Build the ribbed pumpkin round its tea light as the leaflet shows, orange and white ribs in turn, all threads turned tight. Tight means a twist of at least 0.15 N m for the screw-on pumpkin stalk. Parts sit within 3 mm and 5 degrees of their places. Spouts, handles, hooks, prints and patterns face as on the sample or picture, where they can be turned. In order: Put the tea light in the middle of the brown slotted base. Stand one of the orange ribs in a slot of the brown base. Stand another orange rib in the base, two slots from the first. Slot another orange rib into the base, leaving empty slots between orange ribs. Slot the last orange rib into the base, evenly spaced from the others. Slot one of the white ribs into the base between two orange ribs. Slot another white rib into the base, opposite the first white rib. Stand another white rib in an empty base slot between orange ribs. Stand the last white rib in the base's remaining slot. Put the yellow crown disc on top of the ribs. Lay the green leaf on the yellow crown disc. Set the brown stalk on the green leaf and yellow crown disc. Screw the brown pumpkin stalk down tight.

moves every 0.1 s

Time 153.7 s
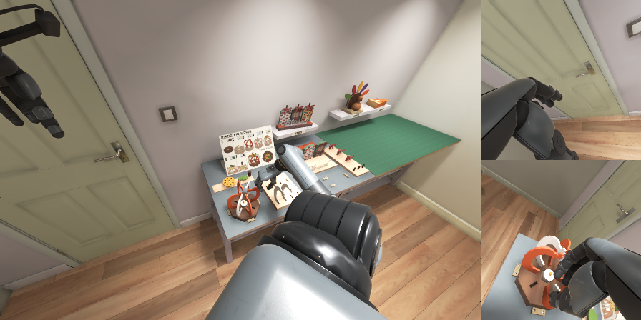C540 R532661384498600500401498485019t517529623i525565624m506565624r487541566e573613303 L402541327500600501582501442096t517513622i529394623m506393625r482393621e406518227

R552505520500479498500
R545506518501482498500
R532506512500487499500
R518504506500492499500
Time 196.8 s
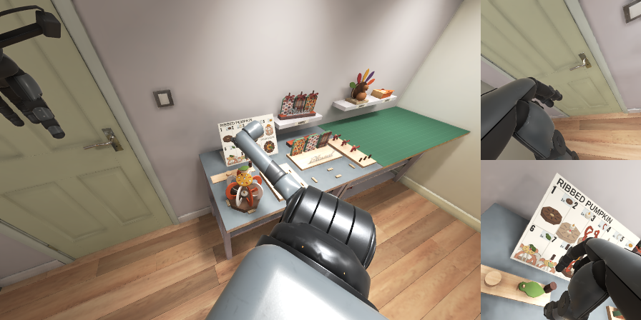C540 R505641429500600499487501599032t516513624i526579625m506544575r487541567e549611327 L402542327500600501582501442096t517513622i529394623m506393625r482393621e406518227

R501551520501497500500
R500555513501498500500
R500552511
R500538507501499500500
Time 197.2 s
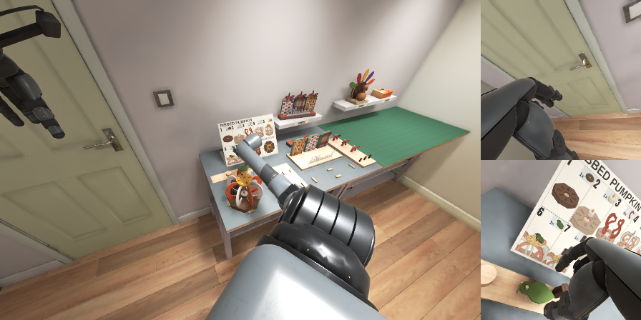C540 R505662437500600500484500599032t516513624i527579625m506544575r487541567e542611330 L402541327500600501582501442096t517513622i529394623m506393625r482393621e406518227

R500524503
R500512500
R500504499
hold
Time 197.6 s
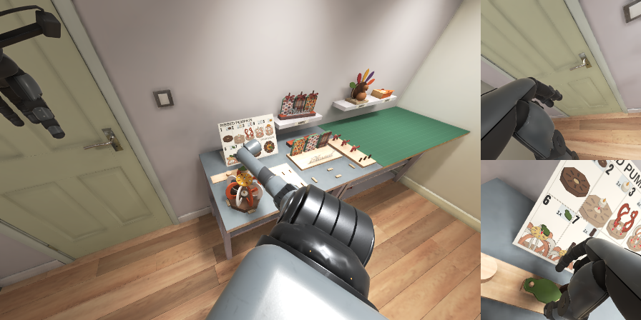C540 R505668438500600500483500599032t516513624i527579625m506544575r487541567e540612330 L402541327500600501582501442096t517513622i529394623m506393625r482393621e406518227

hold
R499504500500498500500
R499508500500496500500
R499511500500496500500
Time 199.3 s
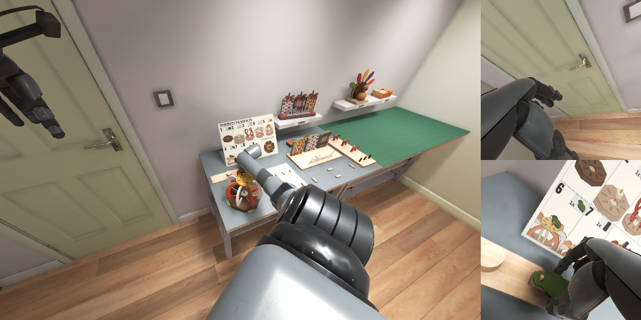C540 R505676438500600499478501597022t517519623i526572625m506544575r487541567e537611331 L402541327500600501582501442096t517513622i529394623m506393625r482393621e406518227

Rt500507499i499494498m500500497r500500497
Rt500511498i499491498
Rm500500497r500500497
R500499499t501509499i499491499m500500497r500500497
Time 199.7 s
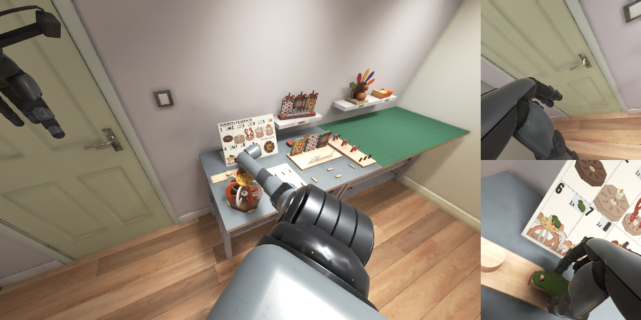C540 R505676438500600499478501598020t516521623i526571624m506544572r487541564e537611331 L402542327500600501582500442096t517513622i529394623m506393625r482393621e406518227

R500498499t502509499i499490498m500500497r500500497
Rm500500497r500500497
R500499500m500500497r500500497
hold
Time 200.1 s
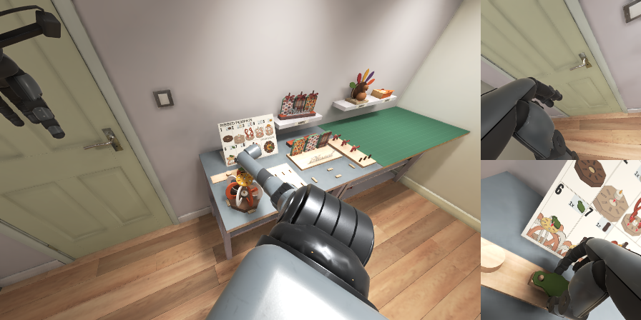C540 R505676438500600499478501598020t516521623i526571625m506544568r487541560e538611331 L402541327500600501582501442096t517513622i529394623m506393625r482393621e406518227

Rm500500497r500501497
hold
Rm500500497
Rm500501498r500501499
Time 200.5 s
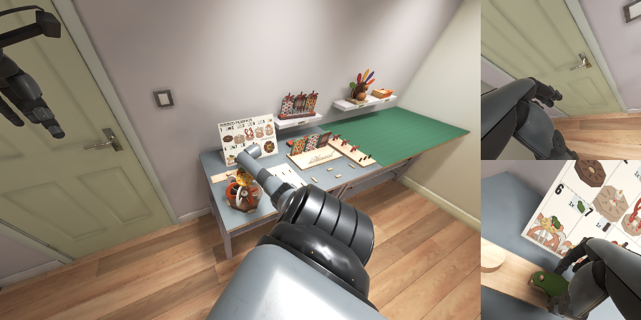C540 R505676438500600499478501598020t516521623i526571625m506544565r487542557e538611331 L402542327500600501582501442096t517513622i529394623m506393625r482393621e406518227

R500499499
hold
hold
hold
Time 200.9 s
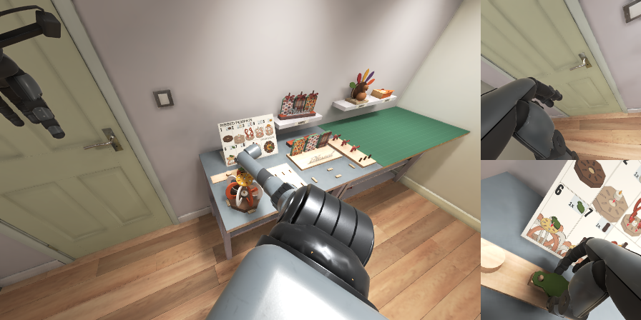C540 R505676438500600499478501598020t517521623i526571625m506545564r486542557e538612331 L402542327500600501582500442096t517513622i529394623m506393625r482393621e406518227

R500499499
R500497499
R500492499
R500484499501501500500
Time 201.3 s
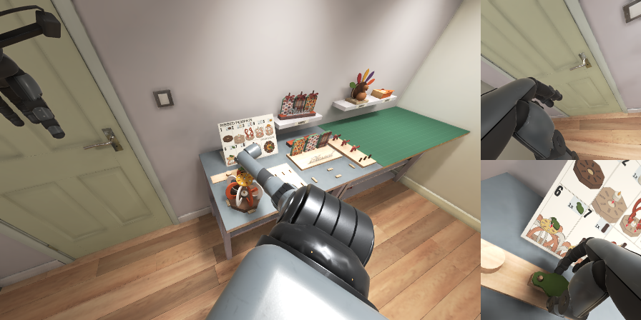C540 R504674437500600499478501598020t517521623i526571625m506545564r486542557e538612330 L402542327500600501582500442096t517513622i529394623m506393625r482393621e406518227

R500468497501502499500
R501454495501504498500
R501445495501505498500
R500441493500506498500
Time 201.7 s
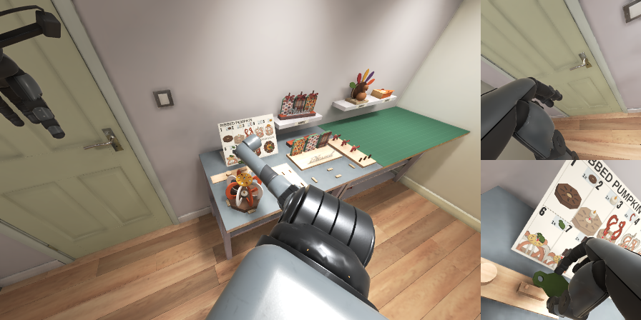C540 R505657436502600501483499599020t516521623i526571625m506545564r486542557e544612329 L402541327500600501582500442096t517513622i529394623m506393625r482393621e406518228

R500443490500507498500e511493503
R501449485500507497500
R503465471500507497500
R504480458500508497500
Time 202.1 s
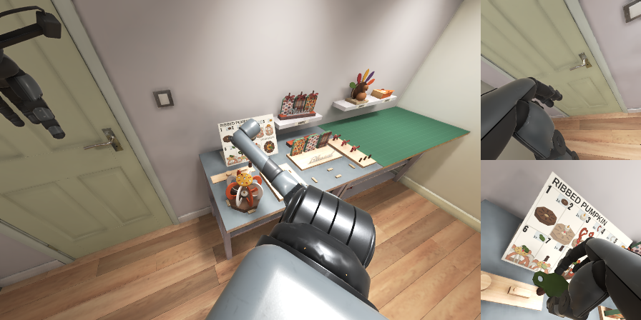C540 R506637428506600502493499600020t516521623i526571625m506545564r486542557e549611328 L402542327500600500582500442096t517513622i529394623m506393625r482393621e406518227

R506492447500508497500
R506499442500508497500
R506503438500508496500
R506504439500508496500
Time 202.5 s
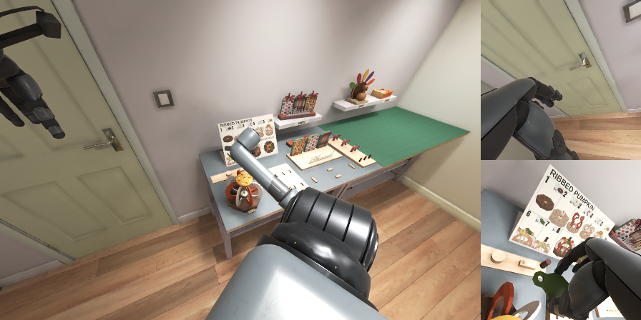C540 R508635405510599502505497600020t516521623i526571625m506545564r486542557e556618313 L402542327500600500582500442096t517513622i529394623m506393625r482393621e406518228

R506506447499507497500e515509467
R504507458499505498500
R502507473499503499500
R501506486
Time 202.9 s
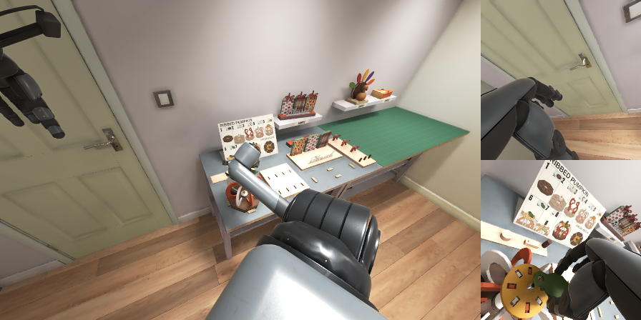C540 R511637387513599502513497599020t516521623i526571625m506545564r486542557e561621301 L402541327500600501582500442096t517513622i529394623m506393625r482393621e406518228

R500504494
hold
hold
hold
hold
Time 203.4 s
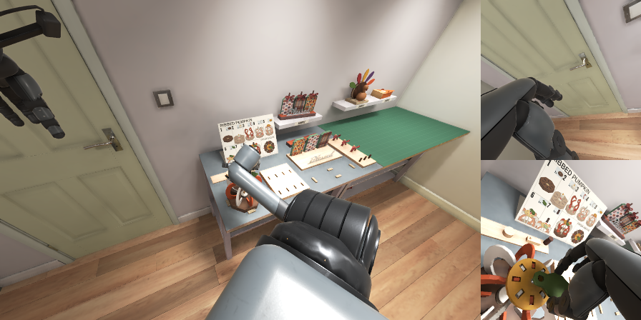C540 R511638385513599501513498599020t516521623i526571625m506545564r486542557e562621300 L402541327500600501582501442096t517513622i529394623m506393625r482393621e406518227

R500501500500501499500
R500503501500502499500
R500504501
R499505501500501500500
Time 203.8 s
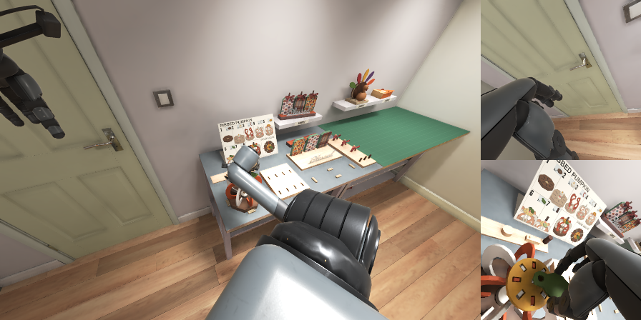C540 R511639385514599500515497599020t516521623i526571625m506545564r486542557e561621300 L402542327500600501582500442096t517513622i529394623m506393625r482393621e406518227

R500504501
R501503500
R501502500
R500503501
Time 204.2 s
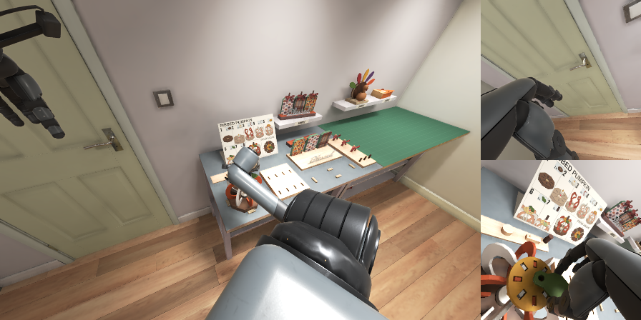C540 R511641386514599500515497599020t516521623i526571625m506545564r486542557e561621300 L402541327500600501582501442096t517513622i529394623m506393625r482393621e406518227

R500504501
R500504500t503509498
R500502499
hold
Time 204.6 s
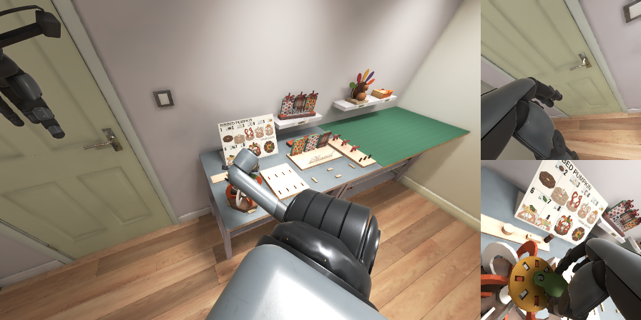C540 R511642386514599500515497599020t517521623i526571625m506545564r486542557e561621299 L402541327500600501582501442096t517513622i529394623m506393625r482393621e406518227

hold
R500501500t501505499i500495499
R500502500t499500500i500499500
Rt500499500i500501500
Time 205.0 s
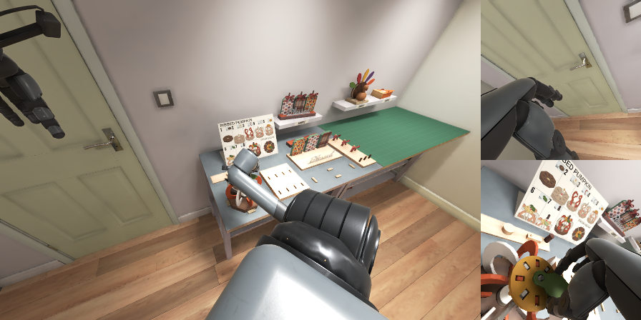C540 R511642386514599500515497599021t517520623i526571625m506545564r486542557e561622299 L402541327500600501582501442096t517513622i529394623m506393625r482393621e406518227

R500499499t500499500i500502500
R500495499t500498500i500502500
R500492500t500497500i500503500
R500491500t500497500i500503500m500500501
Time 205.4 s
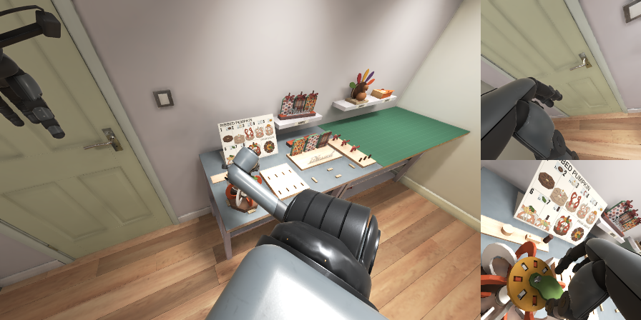C540 R511640386514599500515497599026t517517623i526575625m506545564r486542557e561621300 L402541327500600501582501442096t517513622i529394623m506393625r482393621e406518228

R500491500i500503500m500499505r500499505
R500494500m500498507
Rm500499507r500499505
Rm500500506r500499505
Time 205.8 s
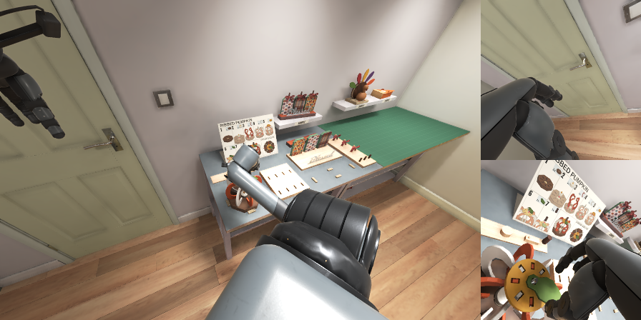C540 R511638386514599500515497599027t517516623i526577625m506543570r487541561e560621300 L402541327500600501582501442096t517513622i529394623m506393625r482393621e406518227

Rr500499505
Ri500501500
Rt500496501i500505501m500500505
Rt500488501i501514501m500505522
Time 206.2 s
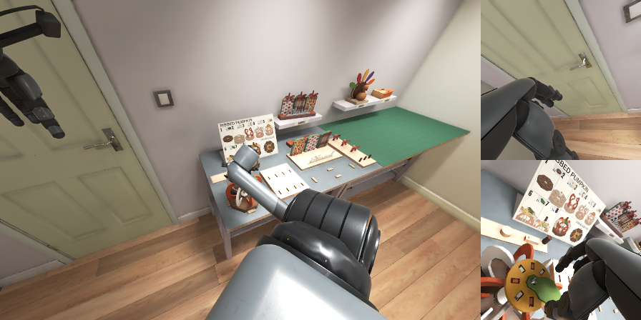C540 R511638386514599500515497599032t517514624i527580626m506543577r487540566e560621300 L402541327500600501582501442096t517513622i529394623m506393625r482393621e406518227

Rt500479500i502519500m500527542
Rt500477498i502523497m500552543
Rt500483498m500552526
Rt500491498m500538507
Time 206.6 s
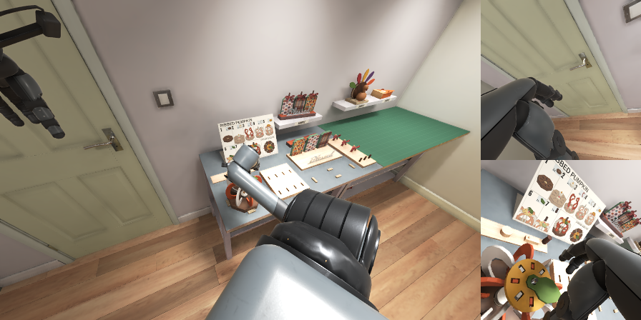C540 R511638386514599500515497599094t517489622i529605623m506595625r487540566e560621301 L402541327500600501582501442096t517513622i529394623m506393625r482393621e406518227

Rm500518500
hold
hold
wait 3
R500497505500501501500t500509502i499492502m500497500
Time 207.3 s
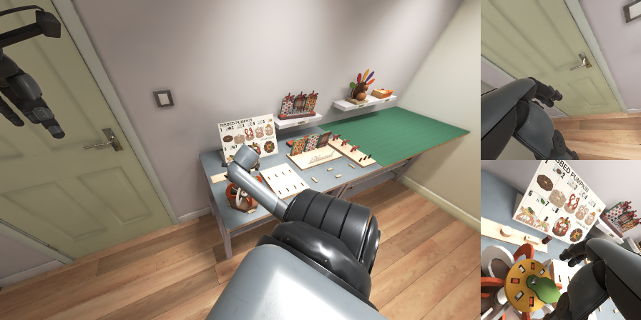C540 R511638386514599500515497599096t517488622i529606623m506607625r487540566e560621300 L402541327500600501582501442096t517513622i529394623m506393625r482393621e406518227

R501495513500502501500t500515502i499486502m500492500
R502495529500503502500t500517501i498484501m500488500
R502496543500505503500t500513500i499488500m500488500e487494529
R503497555501506504500t500511500i499489500m500488500
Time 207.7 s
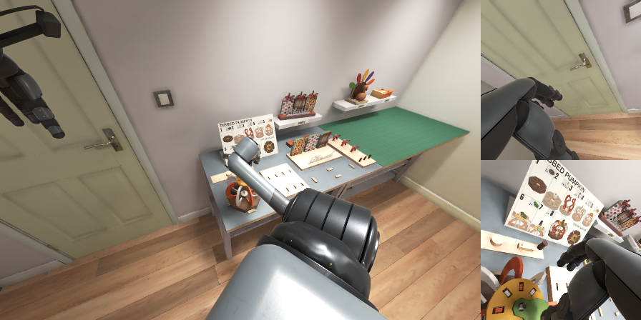C540 R511636397511599499520498598070t517505624i527589625m506595625r487540566e556620309 L402541327500600501582501442096t517513622i529394623m506393625r482393621e406518228

R503498560501507504500t500513500i499488500m500488500
R503498563501507505500t500510500i499488500m500488500
R504500562501507505500t500510500i499489500m500488500
R504510556501506504500t500503500i500495500m500488500
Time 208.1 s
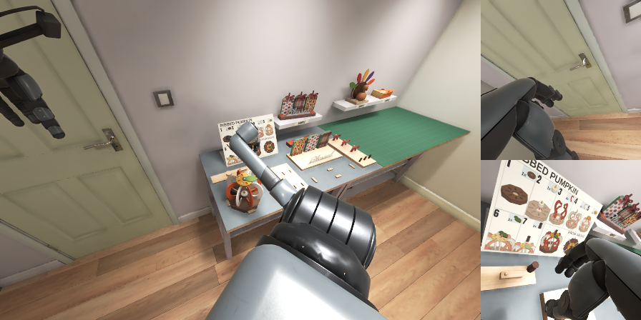C540 R512636423505600498530500595042t517518624i526574625m506580625r487540566e546614325 L402542327500600501582501442096t517513622i529394623m506393625r482393621e406518227

R503522548502505503500t500502500i500497500m500495500
R502537539502504502500t500502500m500495500
R501549530502503502500t500501500i500498500m500499500
R501551522t500506499i500496499m500496499r500500498
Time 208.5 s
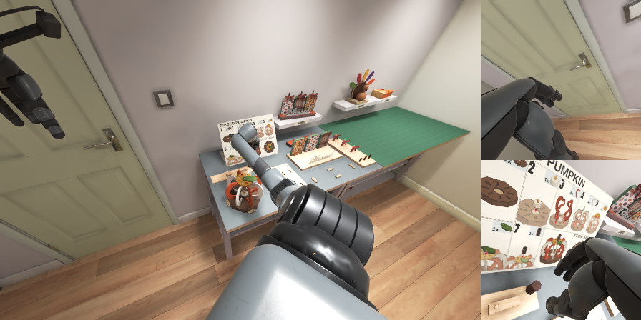C540 R513650441501600499536501593034t517521624i526571625m506572625r487540566e536609334 L402542327500600501582501442096t517513622i529394623m506393625r482393621e406518227

R501547517501501501500t500501500i500499500m500499500r500500501
R500533511t500501500i500501500r500500501
R500519505501501500500
R500509501
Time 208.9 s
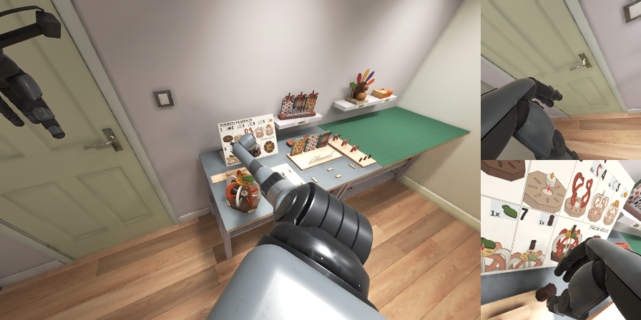C540 R513665446500600499537501593032t517523623i526571625m506571625r487540567e529606337 L402542327500600501582501442096t517513622i529394623m506393625r482393621e406518227

hold
hold
hold
R500503500
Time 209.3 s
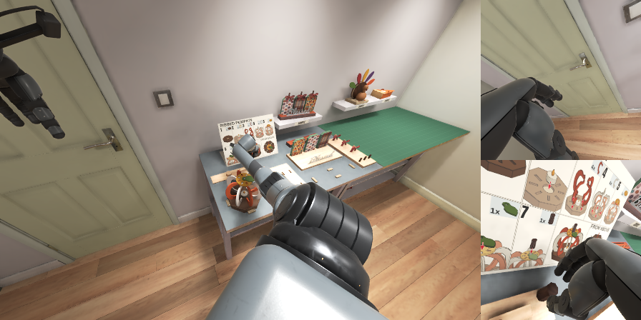C540 R513666446500600500538500593032t517523623i526571625m506571625r487540567e528606337 L402542327500600501582501442096t517513622i529394623m506393625r482393621e406518227

R501506500
R501509500501499500500
R501512500t500502500i500498500m500497500
R500512500t500503500m500498500
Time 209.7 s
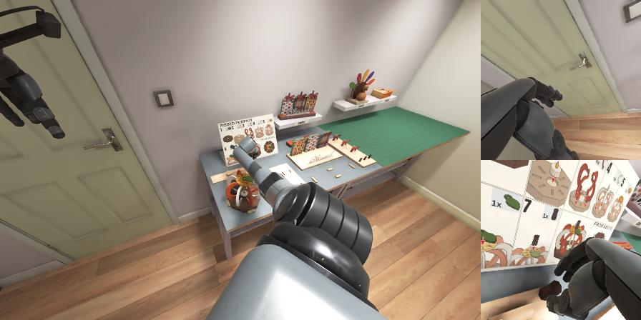C540 R513670447500600501537499593031t517523623i526571625m506571625r487540567e527606337 L402542327500600501582501442096t517513622i529394623m506393625r482393621e406518227

R500511500t500502500m500498500
R499508500t500504500i500495500m500495500
R499505500t500504500
R500503500t500504500i500495500m500495500
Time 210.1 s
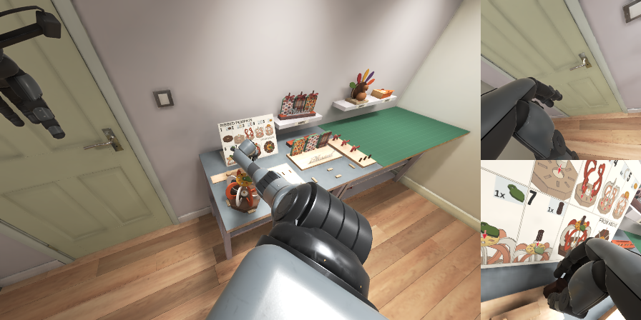C540 R513673447500600501537499593022t517527623i525566625m506566625r487540567e525605338 L402542327500600501582501442096t517513622i529394623m506393625r482393621e406518227

R501503499t500504500i500495500m500495500
Rt500504500i500495500m500495500
Rt499500500i500499500m500499500
Rt500505499i500498499m500498499r500500499
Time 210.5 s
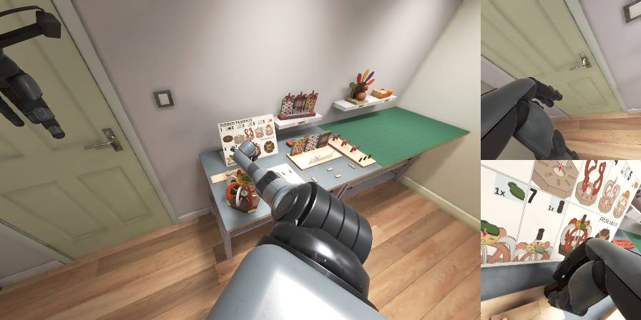C540 R513674447500600501537499593017t517528624i525562625m506562625r487540567e525605338 L402542327500600501582501442096t517513622i529394623m506393625r482393621e406518228

Rt501511497i500496499m500496498r500500497
Rt502514496i500495498m500494497
Rt502512496r500500497
R500500500t501513496i499493498m500493497r500500497
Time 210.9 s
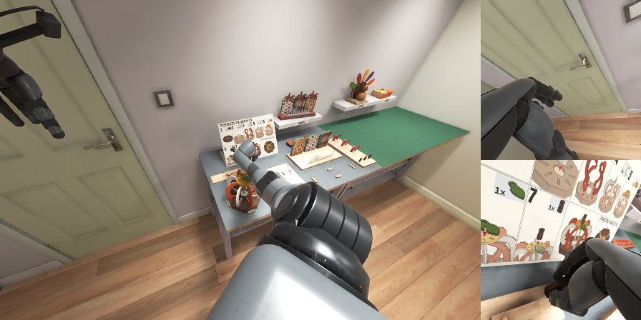C540 R513674447500600501537499593015t517530623i525562624m506562624r487540564e525605338 L402542327500600501582501442096t517513622i529394623m506393625r482393621e406518227

R500499500r500500497
R500495500500499500500r500500497
R500490500500498500500
R500482499500493500500r500501497
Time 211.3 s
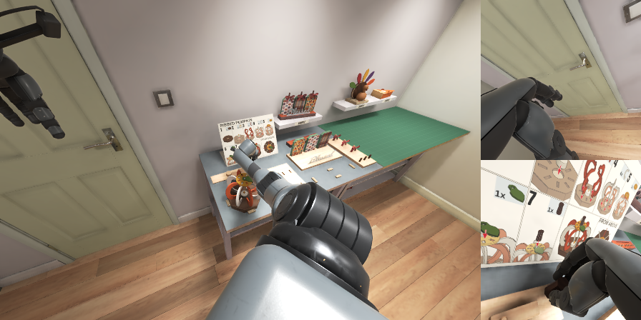C540 R513672446500600501536499593015t517531623i525562625m506562624r487540560e527606337 L402542327500600501582500442096t517513622i529394623m506393625r482393621e406518227

R500472498500484500500
R501464496500476500500e536503493
R500459496500470500500t502513497r500501498e538497496
R499457495499467500500
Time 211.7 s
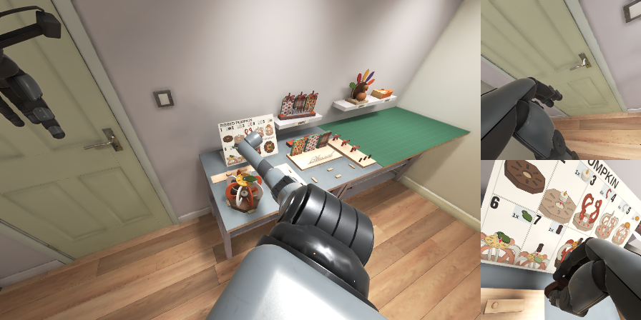C540 R513658445500600501504499600015t517530623i525562625m506562624r487542558e540607335 L402542327500600501582500442096t517513622i529394623m506393625r482393621e406518227

R499457495499466500500
R499457496500466500500
R499458496500467501500
R499461493499467501500
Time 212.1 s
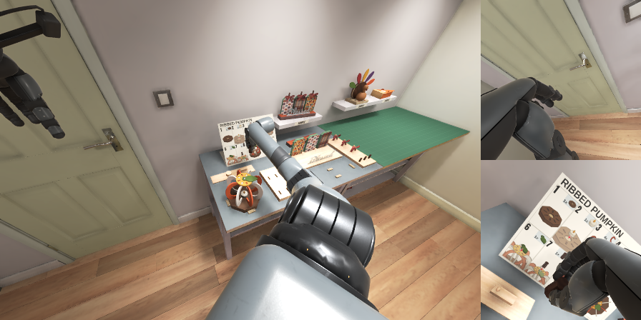C540 R513642443500600501461499592015t517530623i525562625m506562624r487542556e551600337 L402542327500600501582500442096t517513622i529394623m506393625r482393621e406518227

R498465489499467500500
R497474483499467500500
R495486475499467501500
R494495468499466501500
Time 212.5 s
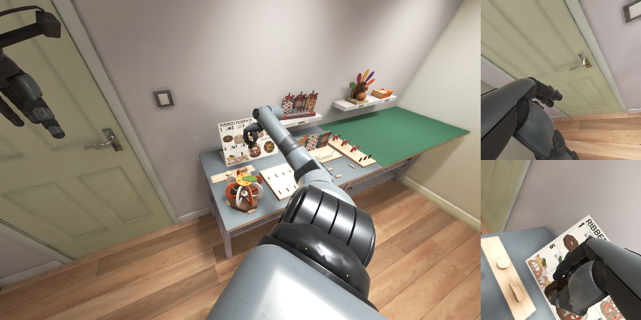C540 R511630436500600501419500558015t517530623i525562625m506562624r487542556e556594339 L402542327500600501582500442096t517513622i529394623m506393625r482393621e406518227

R494499465499467500500
R494501464499467500500
R493501463499467500500
R493501463499467500500
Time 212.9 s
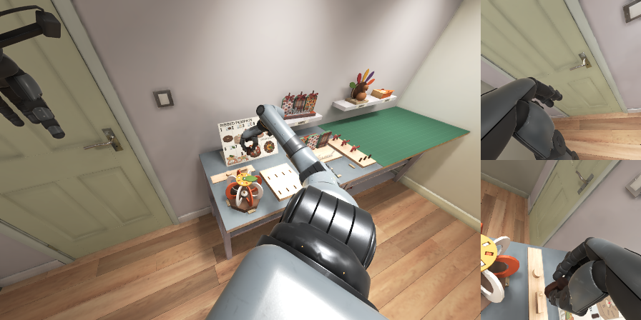C540 R509629420500600501401500513015t517530623i525562625m506562624r487542556e559594337 L402541327500600501582500442096t517513622i529394623m506393625r482393621e406518227

R493501464499467500500
R494502463499466500500
R493502462499466500500
R493502462499466500500
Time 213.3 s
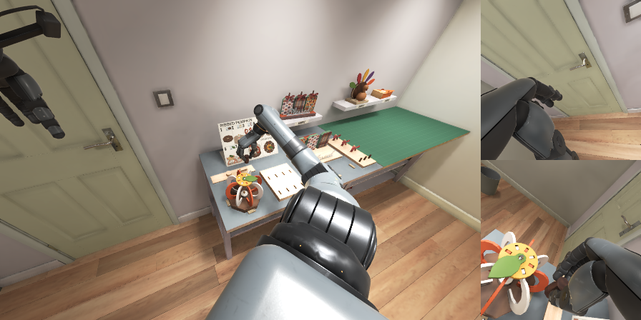C540 R506630404500600501407500464015t517530623i525562625m506562624r487542556e561595336 L402542327500600501582500442096t517513622i529394623m506393625r482393621e406518227

R493502464499467500500e508489502
R494503467499471500500e514479504
R495505470499476499500e514477504
R496506476499482500500e509483503
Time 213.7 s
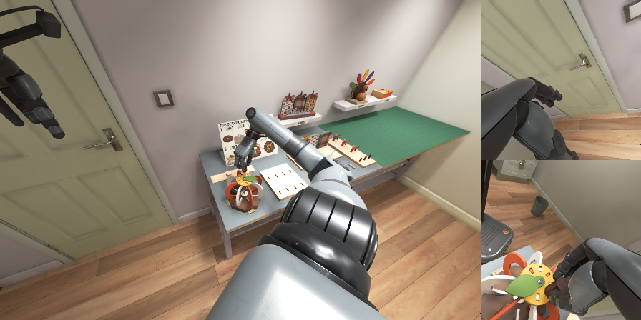C540 R504631390500600501431501428015t517530623i525562625m506562624r487542556e565588336 L402542327500600501582500442096t517513622i529394623m506393625r482393621e406518227

R497505484499488500500
R498503491499494500500
R499502497499498500500
hold
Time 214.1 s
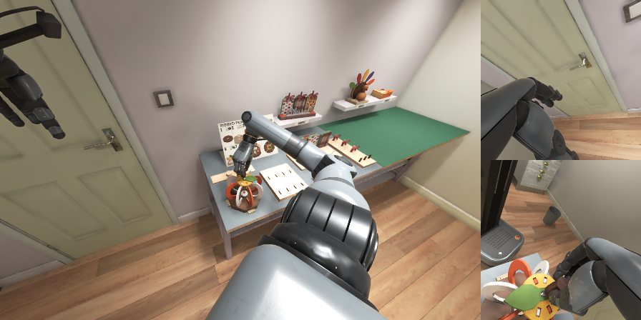C540 R503633385500600500440500420015t517530623i525562625m506562624r487542556e566587337 L402542327500600501582501442096t517513622i529394623m506393625r482393621e406518227

hold
hold
R501500499
R502502499
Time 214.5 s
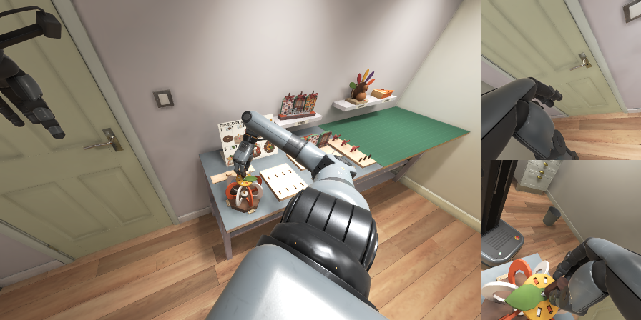C540 R503633385500600500440500420015t517530623i525562625m506562624r487542556e566587337 L402542327500600501582501442096t517513622i529394623m506393625r482393621e406518227

R503503499
R503504500
R502504500
R501504500
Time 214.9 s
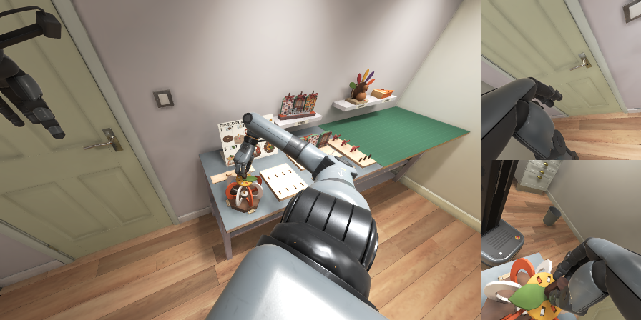C540 R504635385500600500440500420015t517530623i525562625m506562624r487542556e567587336 L402542327500600501582501442096t517513622i529394623m506393625r482393621e406518227

R501503500
R500503500
R500503499
hold
hold
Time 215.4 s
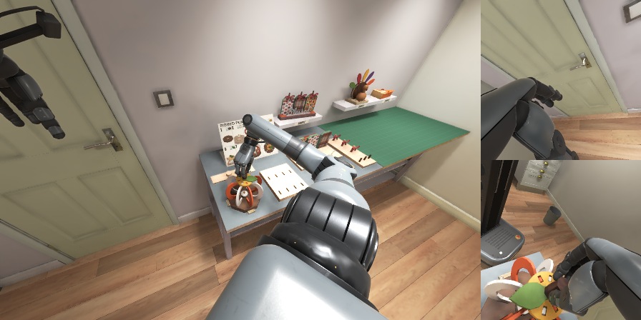C540 R504636385500600500440500420015t517530624i525562625m506562624r487542556e567588336 L402542327500600501582501442096t517513622i529394623m506393625r482393621e406518227

R501501500500505500500t502515496i499492498m500493498r500501500
R501502500500513500500t502516495
R501502499500524500500
R501502499500534500500
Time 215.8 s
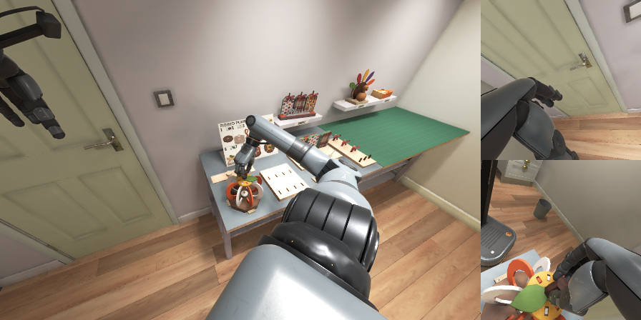C540 R504636385500600500426500433014t517531623i525561625m506562625r486543556e570589333 L402542327500600501582500442096t517513622i529394623m506393625r482393621e406518228

R500503499500543500500
R500503499500549500500
R501502499500552500500
R500503499500553500500
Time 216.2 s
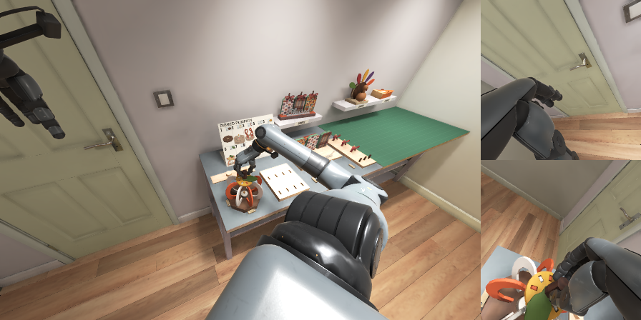C540 R504636385501600500400501496014t516531623i525561625m506562625r486543556e581593319 L402542327500600501582500442096t517513622i529394623m506393625r482393621e406518228

R500503499501554501500
R500503499501553501500
R499503499500553501500
R499503500500553500500
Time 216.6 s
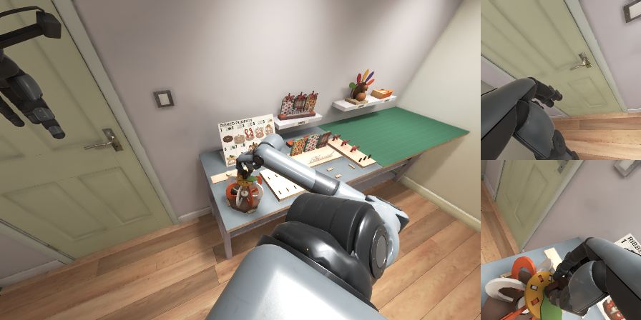C540 R504636385500600500426500567014t516531623i525562625m506562625r486543556e585598307 L402542327500600501582500442096t517513622i529394623m506393625r482393621e406518228

R499503500500554500500
R499503500500554500500
R498503500500554500500
R499503500500554500500
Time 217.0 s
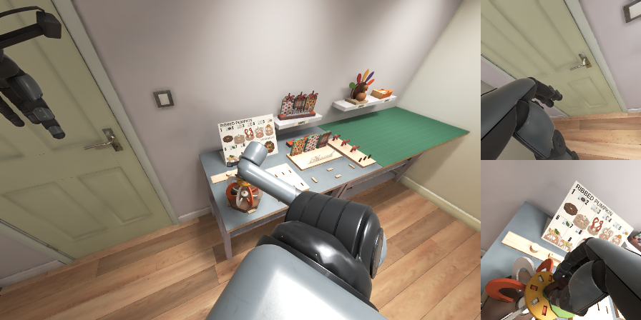C540 R503636385500600500496500600014t517531623i525562625m506562625r486543556e573611305 L402542327500600501582501442096t517513622i529394623m506393625r482393621e406518228

R499503500500553500500
R499502500500552500500
R499502500500539499500
R499502501500524500500e467511505
